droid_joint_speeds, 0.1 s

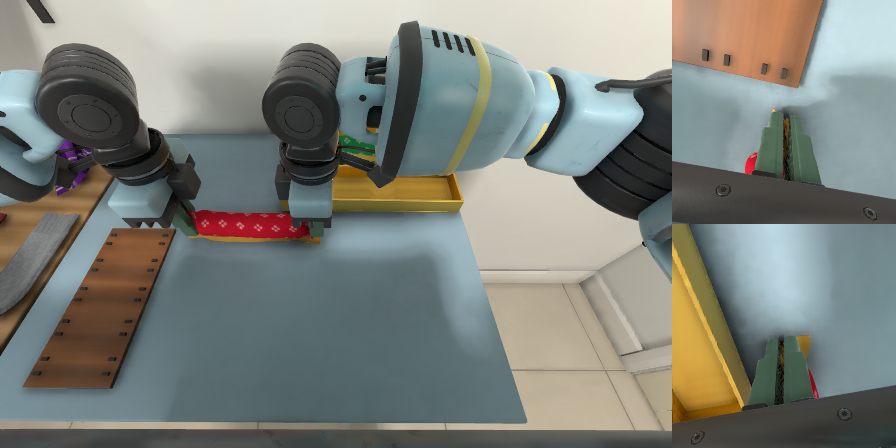R joints 127 9 -88 93 90 -91 -6, 491 30 20, -1 1 -100, -100 0 1, 3. L joints 122 50 -81 115 88 -94 -25, 492 223 21, 1 -1 -100, 100 0 1, 4. Torso joints 224. Base. Head 0 54. Camera 242 0 372, 58 0 -81, 0 -100 0

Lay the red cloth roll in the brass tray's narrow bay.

[0.04, 0.00, 0.04, 0.00, 0.04, -0.05, 0.01, 1.00, 0.05, -0.01, 0.04, 0.00, 0.06, -0.06, 0.01, 1.00, 0.000, 0.000, 0.000, 0.00, 0.00, 0.00]
